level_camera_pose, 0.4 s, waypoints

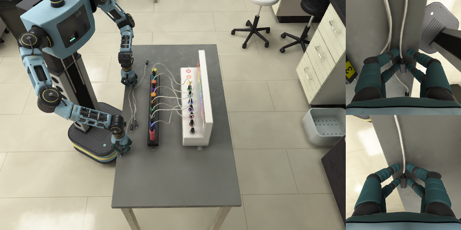R -268 1290 701, -1 100 -3, 99 0 -17, 10, tips 18 -13 131, 19 13 131, -19 15 131, -19 -15 131. L -271 1290 1164, 0 100 4, -100 0 -1, 13, tips 19 14 131, 19 -16 131, -19 -15 131, -19 13 132. Base. Camera 1306, 0 82 58, 100 0 0
R433823425499600497599500483010t500500500i500500500m500500500r500500500 L432823541500600504400500499013t500500500i500500500m500500500r500500500 B500500500

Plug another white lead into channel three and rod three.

R433823425499600496599500483000t500524488i500466480m500466480r500534480 L432823541500600504400500499000t500484493i500524488m500526487r500474486
